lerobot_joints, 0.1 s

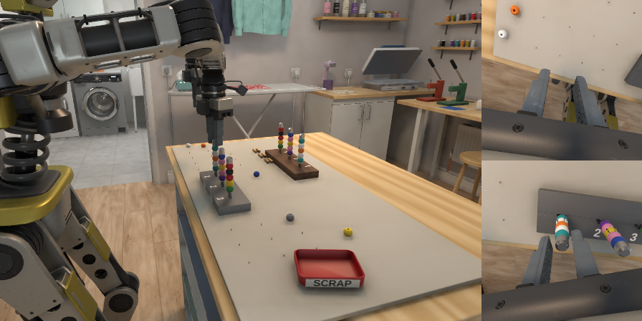R joints 100 -3 -107 79 -76 75 54, 416 85 958, 0 0 -100, 42 -91 0, 25. L joints 100 70 -94 111 -85 94 -129, 396 323 1017, -1 0 -100, 17 -98 0, 30. Torso joints 435. Base. Camera 285 -800 1213, 21 92 -33, 97 -23 0
{"right_j1.pos": 100.3, "right_j2.pos": -3.5, "right_j3.pos": -107.1, "right_j4.pos": 78.8, "right_j5.pos": -76.2, "right_j6.pos": 75.0, "right_j7.pos": 53.8, "right_grip.pos": 23, "left_j1.pos": 99.5, "left_j2.pos": 70.5, "left_j3.pos": -94.2, "left_j4.pos": 111.2, "left_j5.pos": -85.0, "left_j6.pos": 93.7, "left_j7.pos": -129.2, "left_grip.pos": 27, "t1.pos": 435.3, "forward.pos": 0.0, "left.pos": 0.0, "turn_left.pos": 0.0}

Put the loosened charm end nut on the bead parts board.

{"right_j1.pos": 101.7, "right_j2.pos": -4.0, "right_j3.pos": -108.9, "right_j4.pos": 78.7, "right_j5.pos": -74.3, "right_j6.pos": 73.7, "right_j7.pos": 83.4, "right_grip.pos": 23, "left_j1.pos": 99.6, "left_j2.pos": 70.5, "left_j3.pos": -94.2, "left_j4.pos": 111.2, "left_j5.pos": -85.0, "left_j6.pos": 93.7, "left_j7.pos": -129.2, "left_grip.pos": 27, "t1.pos": 435.3, "forward.pos": 0.0, "left.pos": 0.0, "turn_left.pos": 0.0}
